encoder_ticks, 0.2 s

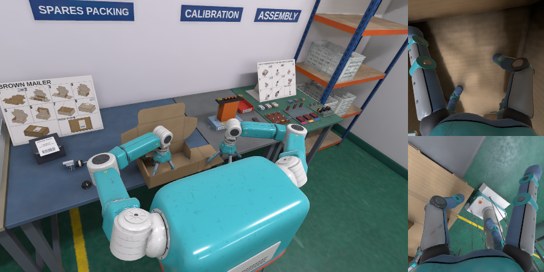R joints 57 67 -55 121 -99 89 72, 392 -278 822, 1 1 -100, -99 15 0, 58, tips 0 -36 123, 93 0 112, 0 36 123, -96 0 109. L joints 77 23 -69 80 -104 88 110, 480 32 794, 1 -2 -100, 77 64 0, 80, tips 0 46 123, 96 0 109, 0 -47 122, -90 0 114. Torso joints 362. Base. Camera -255 329 1663, 64 -45 -63, -48 -87 14
2692,2814,1417,3425,917,3063,2871,58,0,-36,123,93,0,112,0,36,123,-96,0,109,2928,2305,1257,2954,865,3047,3300,80,0,46,123,96,0,109,0,-47,122,-90,0,114,362,0,0,2048

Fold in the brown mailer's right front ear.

2729,2751,1402,3322,910,3074,2789,58,0,-35,123,95,0,109,0,37,123,-96,0,109,2918,2298,1247,2941,857,3036,3294,80,0,46,123,96,0,109,0,-46,123,-94,0,110,361,0,0,2048
